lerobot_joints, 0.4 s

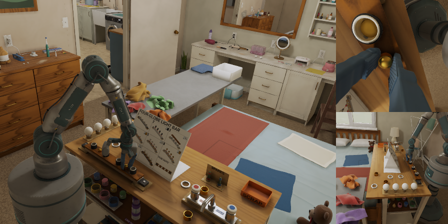R joints 27 30 132 3 24 -80, 362 -164 859, -8 6 -100, -77 63 10, 22. Torso joints 187. Base. Camera -484 -1060 1863, 72 52 -46, 62 -78 7
{"j1.pos": 27.0, "j2.pos": 29.5, "j3.pos": 131.8, "j4.pos": 2.6, "j5.pos": 24.0, "j6.pos": -80.0, "grip.pos": 25, "t1.pos": 186.6, "forward.pos": 0.0, "left.pos": 0.0, "turn_left.pos": 0.0}

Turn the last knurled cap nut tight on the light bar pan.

{"j1.pos": 28.6, "j2.pos": 28.9, "j3.pos": 133.2, "j4.pos": 15.6, "j5.pos": 20.4, "j6.pos": -39.3, "grip.pos": 14, "t1.pos": 186.6, "forward.pos": 0.0, "left.pos": 0.0, "turn_left.pos": 0.0}
